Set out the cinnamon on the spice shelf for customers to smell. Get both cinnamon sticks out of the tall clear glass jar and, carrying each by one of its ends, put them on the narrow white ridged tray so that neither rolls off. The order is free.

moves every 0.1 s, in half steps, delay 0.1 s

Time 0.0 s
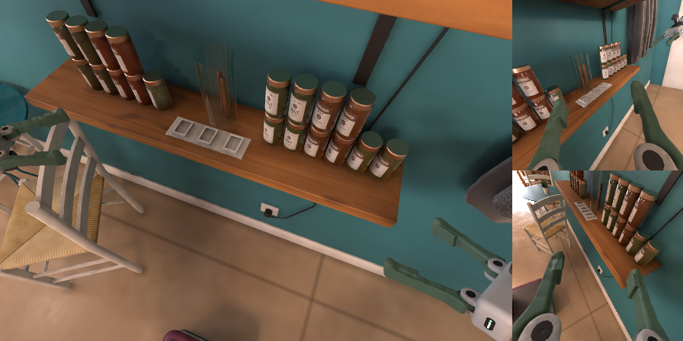C558 R556597279448550570583509555100e550570192 L412596329594507534535488407100e361581251

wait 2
R500504500
R500508500e500508500 L500498500e496506498
R500510500e501512499 Le493510498
R500512500e501514499 Le492512497
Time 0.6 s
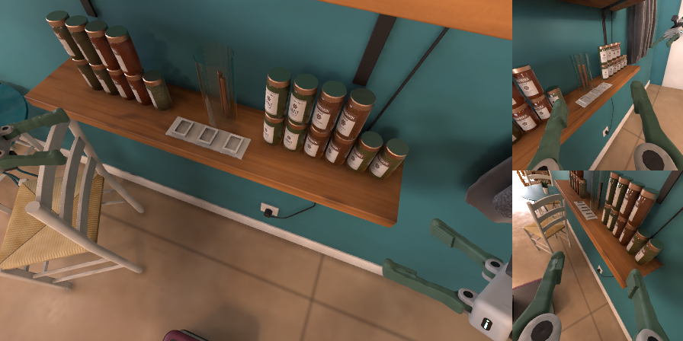C558 R556598279448550570583509555100e550571192 L412596329594507534535488407100e360581251

R500516500e500516500 Le490512498
R500520500e500520500 Le490514498
R500522500e500524500 Le487516498
R500526500e500526500 Le487518498
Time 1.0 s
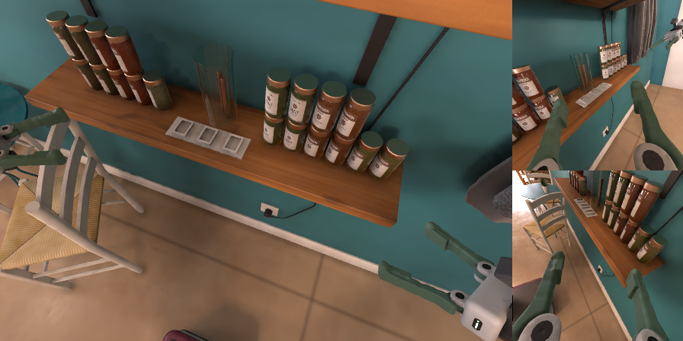C558 R556602279449550570583509555100e550575192 L412595329594507534535488407100e358584250

R500528500e500530500 Le485520498
R500532500e500532500 Le483522499
R500534500e500534500 Le483522499
R500536500e500536500 L500498500e483522502
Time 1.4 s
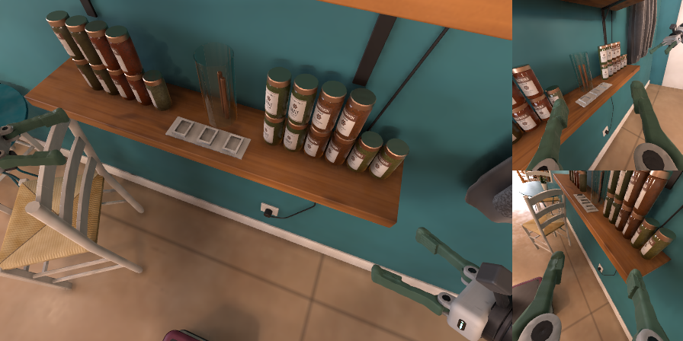C558 R556609279448550570583509555100e550582192 L412596329594508535535488407100e355588250

R500538500e500538500 Le483522502
R500540500e500540500 Le483522502
R500540500e500540500 Le481522503
R500542500e500542500 Le481522503
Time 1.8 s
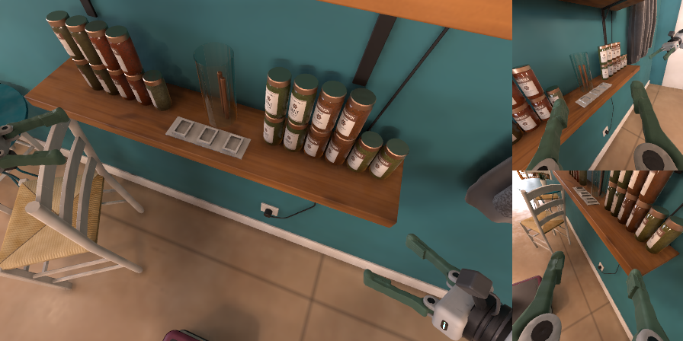C558 R556618279448550570583509555100e550590192 L412595329594508534535488407100e351593251

R500542500e500542500 Le481520503
R500544500e500542500 Le483520505
R500546500e500542500 Le483518505
R500546500e499542501 Le483518505
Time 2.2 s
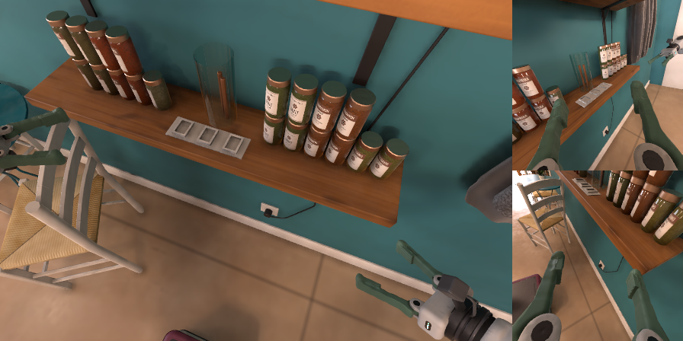C558 R556628279448550570583509555100e550599192 L412595329594508535535488407100e347598252

R500544500e500542500 Le484516506
R500542500e500542500 Le484516506
R501540499e501540499 Le484516506
R501540499e500540500 Le484514506
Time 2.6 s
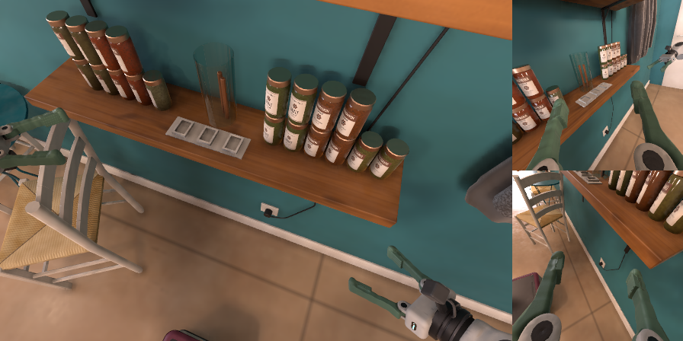C558 R556636279448550570583509555100e549609192 L412595329594508534535488407100e343601253

R500540500e500540500 Le484512506
R499540499e500540500 Le487512506
R500538500e500540500 Le487512506
R500536500e501540499 Le487512506
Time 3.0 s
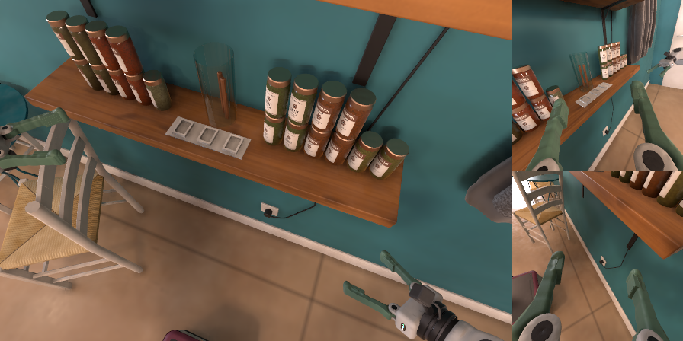C558 R556647279448550570583509555100e549618192 L412595329594508534535488407100e340604255

R500534500e501540499 Le487510506
R500534500e503538497 L500500500e488508505
R500530500e501536499 Le488508505
R500526500e501530499 Le493506504
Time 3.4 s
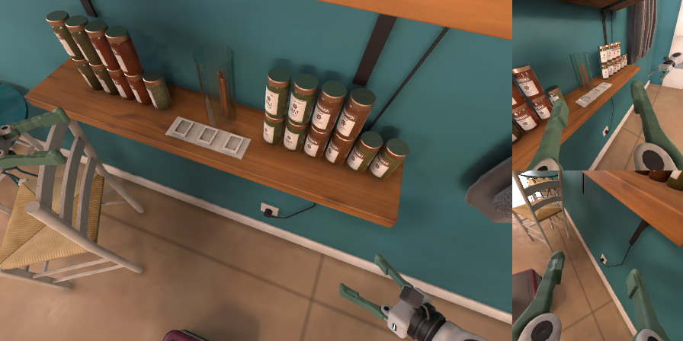C558 R556654279449550570583509555100e550626192 L412595329594508535535489407100e337606256

R500524500e500526500 Le494506503
R500522500e500522500 Le496506501
R500520500e500520500 Le496504501
R500516500e500516500 L500502500
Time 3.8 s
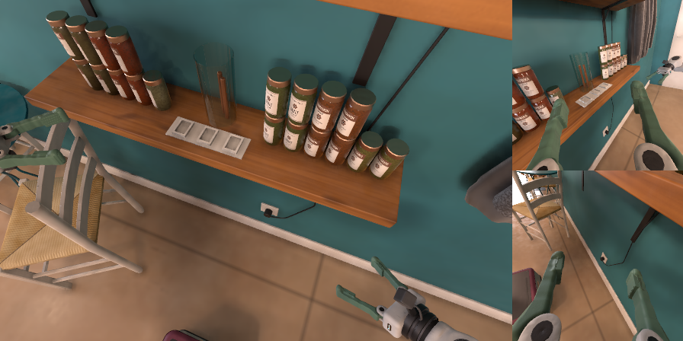C558 R556659279449550570583509555100e550632192 L412595329594507535535488407100e335607257

R500512500e500512500
R500508500
R499506499
hold
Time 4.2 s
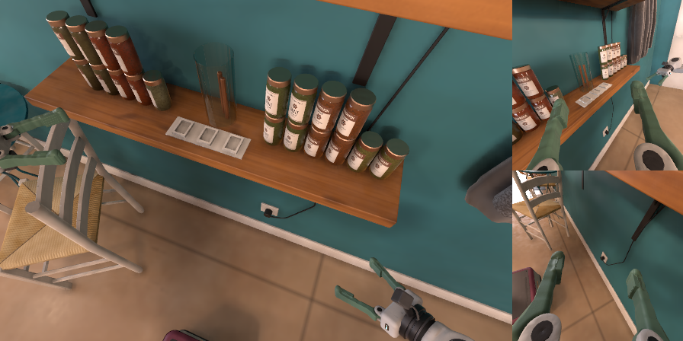C558 R556662279448550570583509555100e550635192 L412595329594507534535488407100e335607257

hold
L523518522507492493500
L546534547516486488500
L562536560516484488500
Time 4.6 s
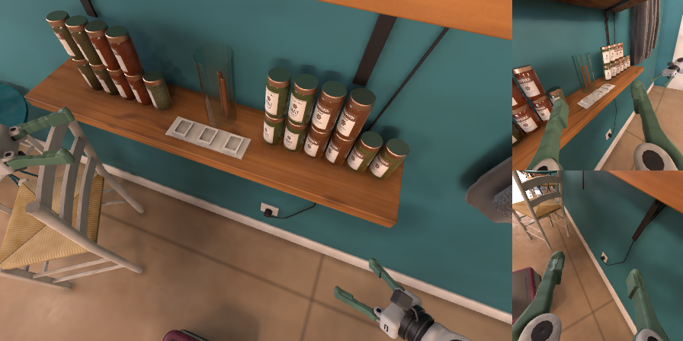C558 R555662279449550570583509555100e550635192 L415598332592502538538491408100e337613259

L568534560512484489500
L571528554510486491500
L573526550509486495500
L573524550507484496500
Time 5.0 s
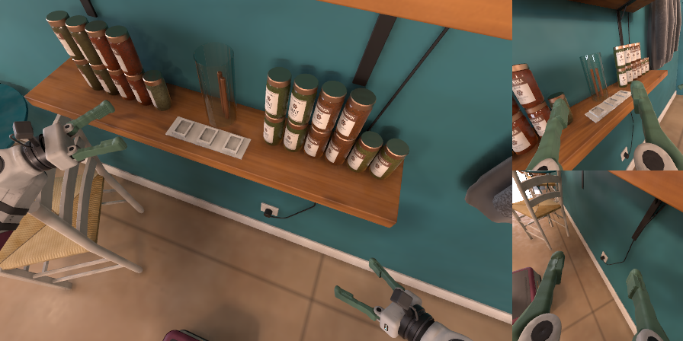C558 R556662279449550570583509555100e550635192 L430605345587491548547496412100e358633267

L574522549507484496500
L577520546506484497500
L579518545503484497500
L580516541501484499500
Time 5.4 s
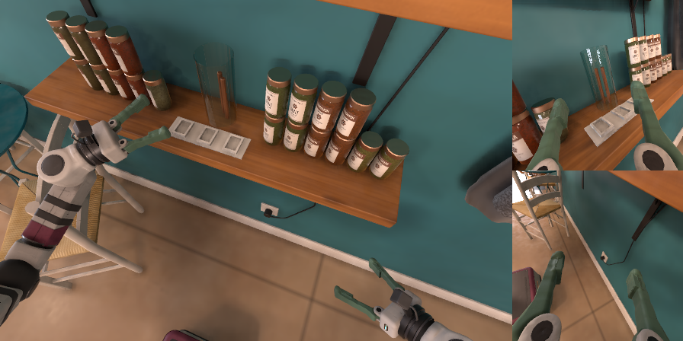C558 R556662279449550570583509555100e550635192 L447609355581485557557499418100e379640273

L580514538503482500500
L575512532501484501500
L564508526499486501500
L536504516
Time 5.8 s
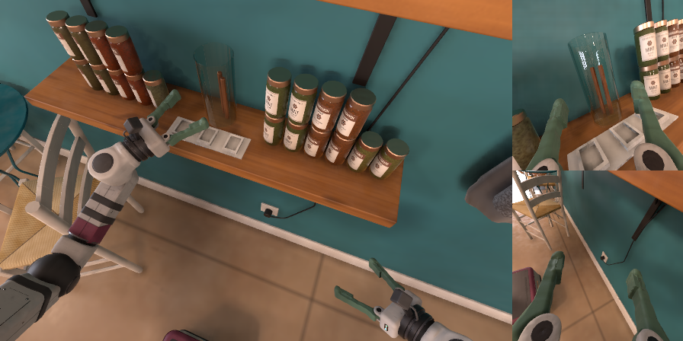C558 R556662279449550570583509555100e550635192 L464612363574484566566500425100e399641275

L510502505
hold
L497502500
hold
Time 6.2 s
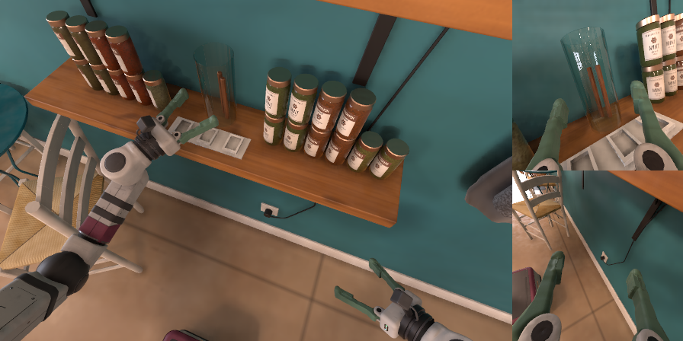C558 R556662279449550570583509555100e550635192 L467612364572484567568500427100e403640276

L504500504
L516500523503500500500
L531500542
L540502547
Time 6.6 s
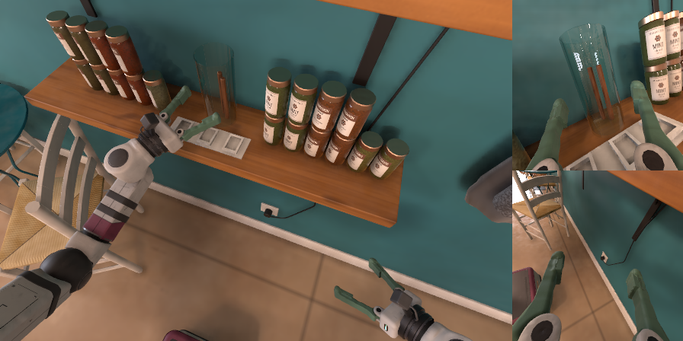C558 R555662279449550570583509555100e550635192 L469612368572483567568500427100e406639277

L543502544
L539500537
L534498531
L519500518
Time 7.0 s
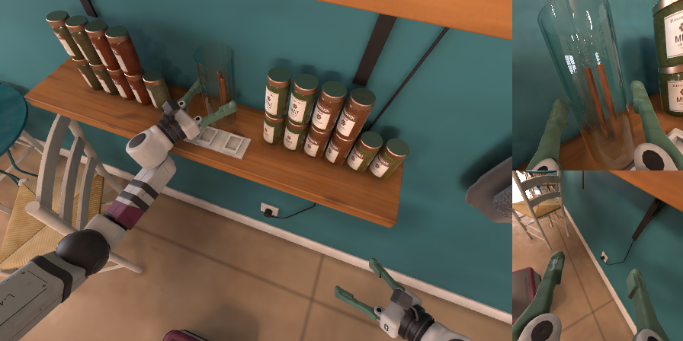C558 R556662279449550570583509555100e550635192 L478612377573483567568501426100e417629283

hold
hold
L499500501500498500470
hold
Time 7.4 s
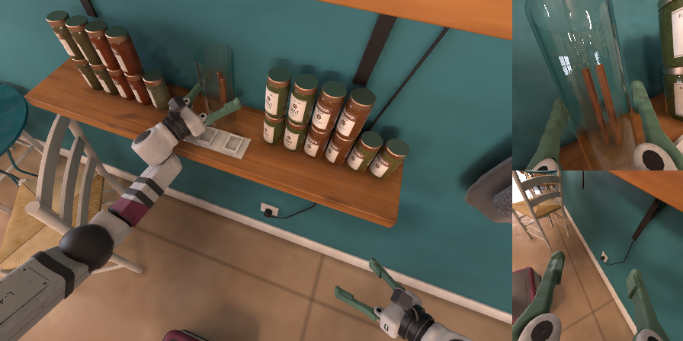C558 R556662279449550570583509555100e550635192 L480613378572483567568501427100e420625285

hold
hold
hold
hold
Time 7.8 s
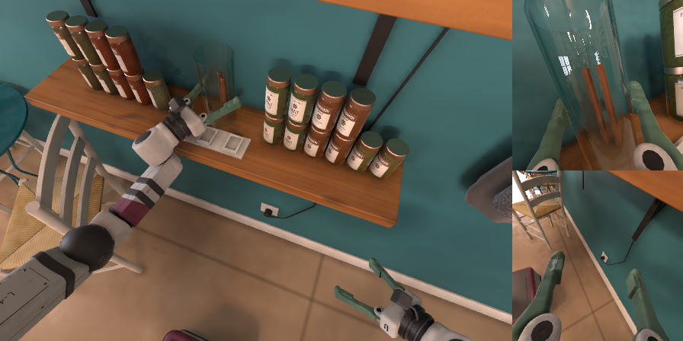C558 R556662279448550570583509555100e550635192 L480613378572483568569501427089e420625285

hold
hold
hold
hold
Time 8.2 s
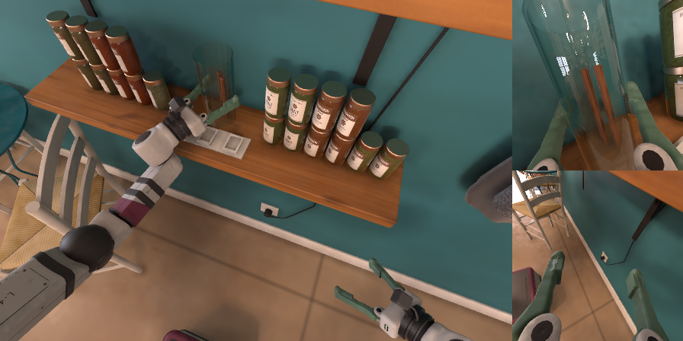C558 R556662279448550570583509555100e550635192 L480613378572483568569501427084e420625285

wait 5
L499500501
hold
hold
L497486500500498500500
L497474500
L502462496500498500500
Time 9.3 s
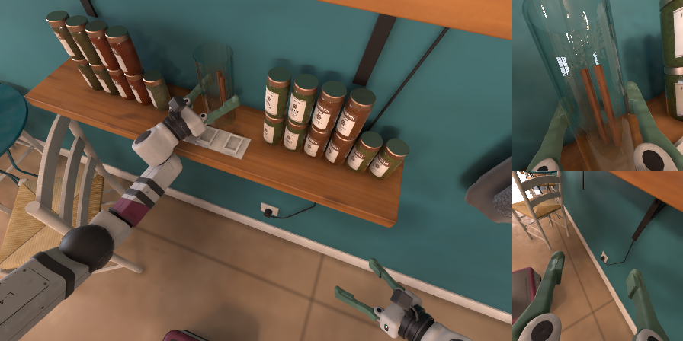C558 R556662279448550570583509555100e550635192 L480612378571484568569501428084e420626285

L503458494500498500500
L502458496
L499460499499502499500
L499474501
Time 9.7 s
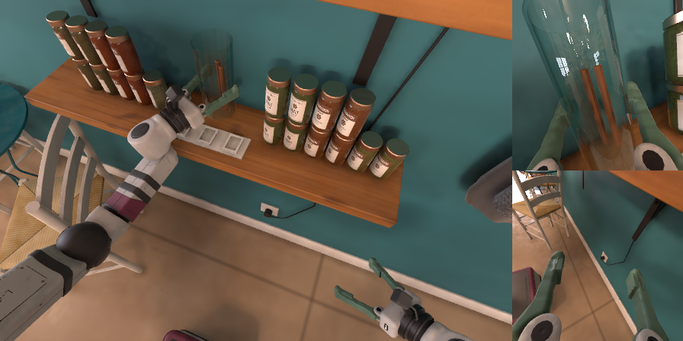C558 R556662279448550570583509555100e550635192 L480604378570484569570500429084e419624286

hold
hold
hold
hold
hold
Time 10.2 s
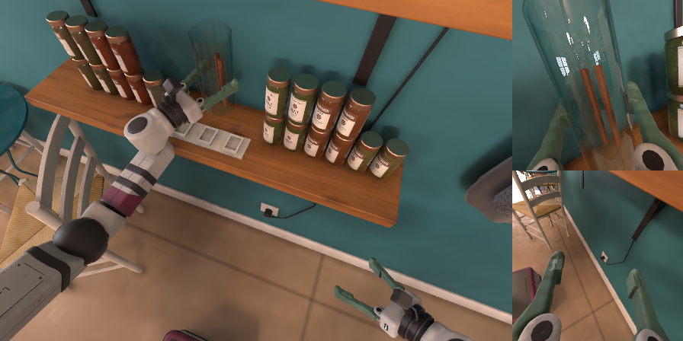C558 R556662279449550570583509555100e550635192 L480601378571484569570499428084e418623287

L500496494
hold
hold
hold
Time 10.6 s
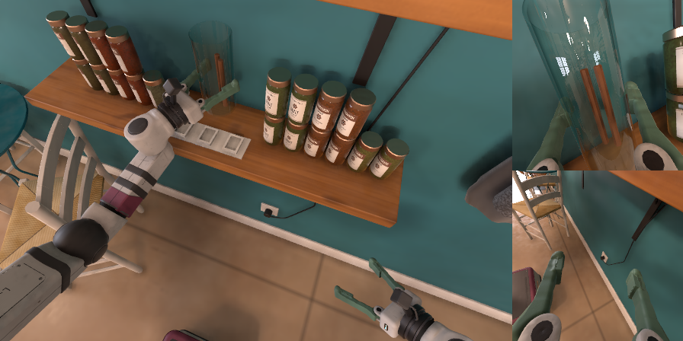C558 R556662279449550570583509555100e550635192 L480601378571484569570499428084e418624287

L509498492491506490500
L518500484480514481500
L518500478475518482500
L511498479475518485500
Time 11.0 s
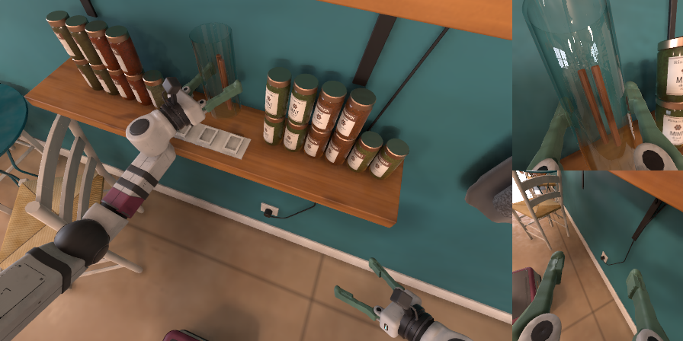C558 R556662279448550570583509555100e550635192 L483602376574485566564486425084e418624287

L504498480472520485500
L498496480472520485500
L495494480472520487500
L494492478474520489500
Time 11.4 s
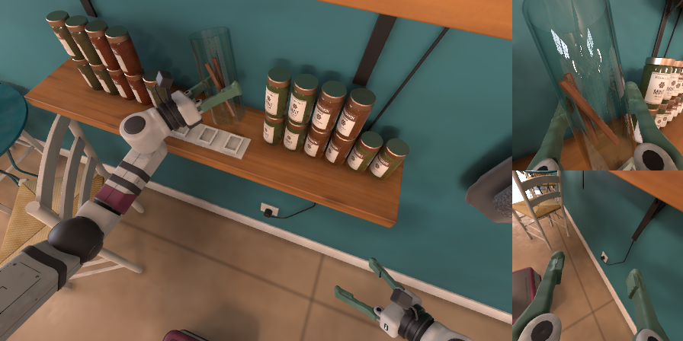C558 R556662279448550570583509555100e550635192 L484602372581489557550462422084e415623288

L491492478474520489500
L490496480472520487500
L485500481472520487500
L484504479471520489500
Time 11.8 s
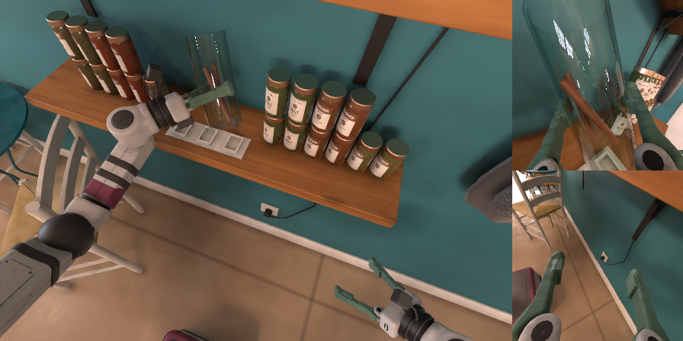C558 R556662279448550570583509555100e550635192 L482601367588492546533442426084e411622289

L483504478471518489500
L483506478472518487500
L483506478472520487500
L484508479471520489500
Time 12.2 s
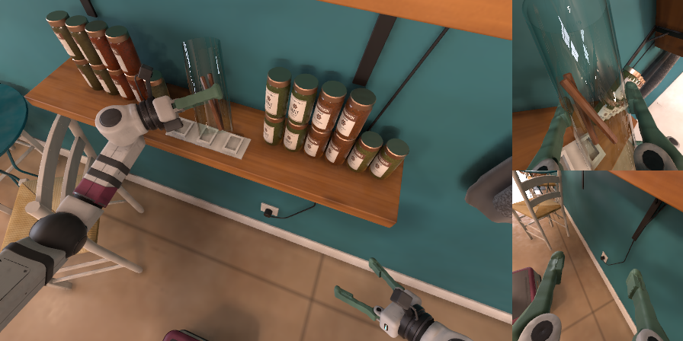C558 R556662279448550570583509555100e550635192 L478603363594493535517424438084e407623290

L485510478472518490500
L485510478474518489500
L484512479471518489500
L485512481471518489500
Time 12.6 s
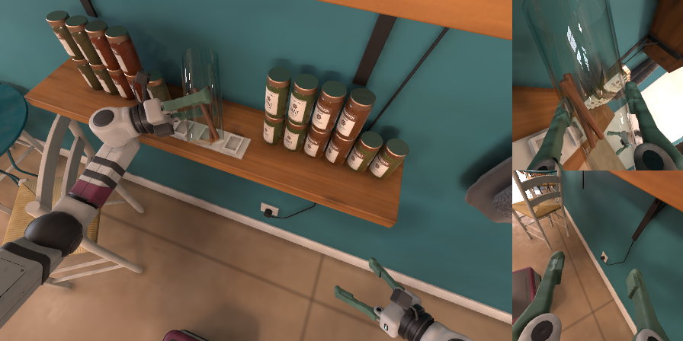C558 R556662279448550570583509555100e550635192 L474606358597491522502411455084e405623290

L487512482471518489500
L488512481469516487500
L488510481469516487500
L488508484469514487500
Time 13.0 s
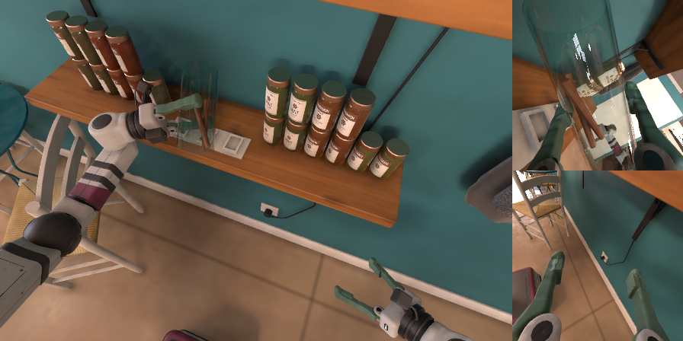C558 R556662279448550570583509555100e550635192 L471609355598486513489403478084e404623290

L491504490469510487500
L493504495468508486500
L494500500470506484500
L497498503468504486500
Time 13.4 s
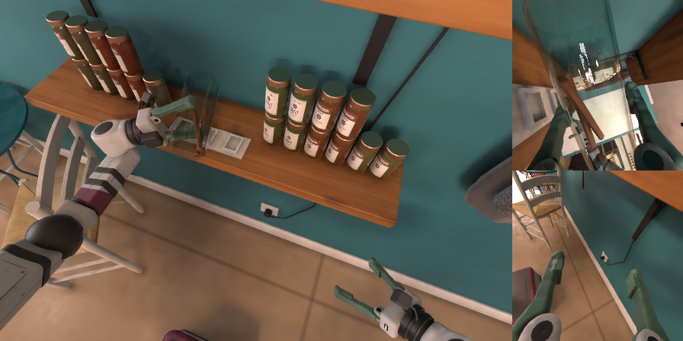C558 R556662279449550570583509555100e550635192 L469611353597478509477403503084e404624289

L500494508468500486500
L501490513469496487500
L502490517472494487500
L502490517475494488500
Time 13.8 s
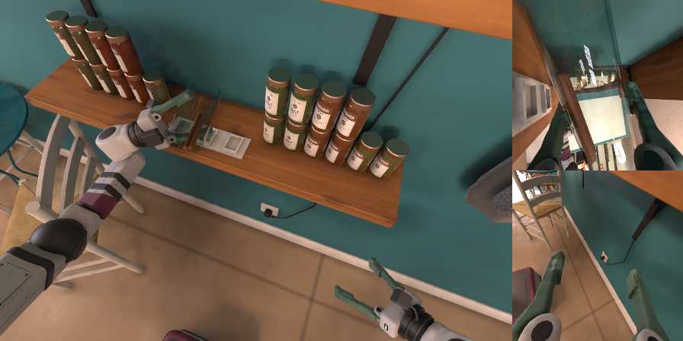C558 R556662279449550570583509555100e550635192 L469610356594471516467409526084e406626288

L502490517476494489500
L501490516479494489500
L499490514481496491500
L499490514483496494500
